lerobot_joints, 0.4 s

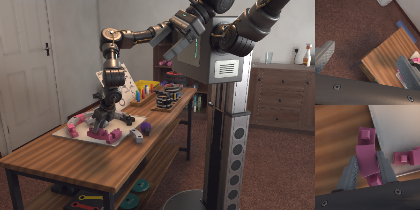R joints 89 -6 -125 83 -75 -16 49, 546 -98 109, 31 -33 -89, -73 -69 0, 33. L joints 18 136 -8 144 -24 -1 -22, 419 378 521, 73 -17 -66, -3 -98 21, 110. Torso joints 782. Base. Camera 698 1062 597, -35 -88 -31, -93 37 0
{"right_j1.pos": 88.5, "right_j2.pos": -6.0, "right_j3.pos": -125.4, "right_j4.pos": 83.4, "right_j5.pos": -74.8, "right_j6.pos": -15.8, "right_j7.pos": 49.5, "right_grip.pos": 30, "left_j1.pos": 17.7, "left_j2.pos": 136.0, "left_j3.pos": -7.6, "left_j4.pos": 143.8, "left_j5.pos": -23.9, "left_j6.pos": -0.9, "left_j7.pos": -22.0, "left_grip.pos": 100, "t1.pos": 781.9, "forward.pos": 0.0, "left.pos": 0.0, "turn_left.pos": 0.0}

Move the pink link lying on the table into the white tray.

{"right_j1.pos": 88.9, "right_j2.pos": 14.0, "right_j3.pos": -125.8, "right_j4.pos": 100.2, "right_j5.pos": -63.7, "right_j6.pos": -32.3, "right_j7.pos": 19.9, "right_grip.pos": 0, "left_j1.pos": 17.9, "left_j2.pos": 135.8, "left_j3.pos": -7.9, "left_j4.pos": 143.7, "left_j5.pos": -24.0, "left_j6.pos": -0.8, "left_j7.pos": -22.3, "left_grip.pos": 100, "t1.pos": 781.6, "forward.pos": 0.2, "left.pos": 0.0, "turn_left.pos": 0.0}
